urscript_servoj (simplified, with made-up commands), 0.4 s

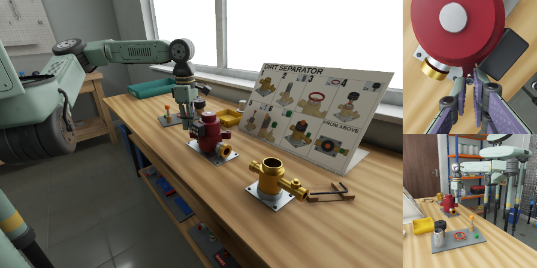R joints -59 109 82 120 70 88 7, 631 -27 103, 0 0 -100, -93 -37 0, 9. Torso joints 613. Base. Camera 178 -501 390, 65 61 -45, 65 -75 -7
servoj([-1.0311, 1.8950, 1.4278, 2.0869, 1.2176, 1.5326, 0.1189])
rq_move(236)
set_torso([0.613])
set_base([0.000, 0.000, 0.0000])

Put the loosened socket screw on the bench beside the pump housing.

servoj([-1.0617, 1.8861, 1.3634, 2.0805, 1.1940, 1.5925, 0.3185])
rq_move(240)
set_base([0.000, 0.000, 0.0001])
